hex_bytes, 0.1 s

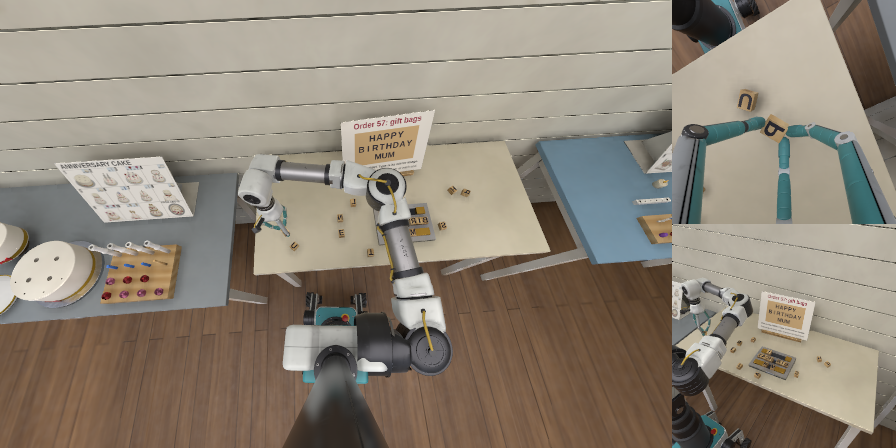R -209 859 314, 5 100 -4, -60 6 79, 22, tips 0 -34 200, 8 5 200, -8 5 200. Base. Camera 922, 0 93 36, 100 0 0

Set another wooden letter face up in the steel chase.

70B7DF7FD7F98099EDF53800800800800800800800800800800800800
